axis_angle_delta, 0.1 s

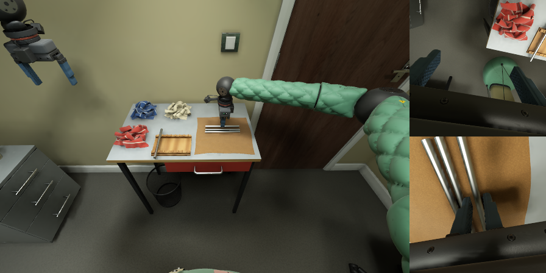R 802 -91 830, 0 0 -100, 100 0 0, 18. L 668 504 1138, 0 0 -100, 0 -100 0, 110. Base. Head 0 46. Camera 144 4 1418, 69 0 -72, 0 -100 0

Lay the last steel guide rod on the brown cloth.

right position: 0.1 0.0 1.7
left position: 0.0 0.0 0.0; rotation: 1.00 -0.02 -0.01 0.1
base: 0.0 0.0 0.0
